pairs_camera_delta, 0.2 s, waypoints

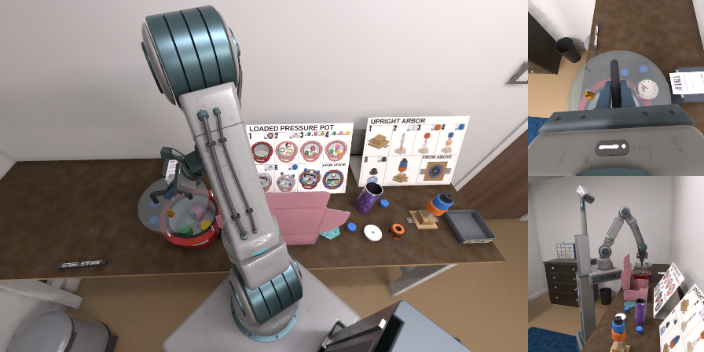R -300 52 724, -70 54 47, -16 -76 63, 16. Base. Head -47 50. Camera 822, 1 -64 -77

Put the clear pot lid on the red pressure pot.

position x=+40 y=+7 z=-1 rotation rx=+0.0 ry=+0.4 rz=+0.5 grip=-15 | base forward=+0 left=+0 turn_left=+0.0
